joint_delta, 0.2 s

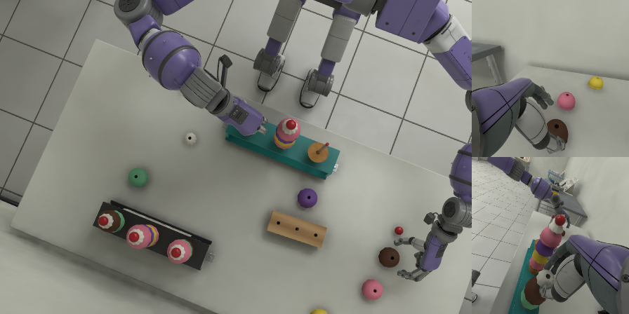R joints 102 45 -58 114 100 -77 -6, 430 -53 992, -17 5 -98, 27 96 0, 27, tips 15 24 124, 24 65 126, 6 66 125, -10 42 57. L joints 72 68 -52 68 96 -29 26, 607 466 813, 28 -50 -82, -87 -50 1, 65, tips 15 -7 125, 24 -87 125, 6 -88 125, -10 -40 66. Torso joints 373. Base. Camera 695 16 2256, -12 -5 -99, -37 93 0

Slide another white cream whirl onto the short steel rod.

R498500499500498501499485t501508498i499493498m499499499r500500500 L500500500500500500500501t500500500i500500500m500500500r500500499 B500500500
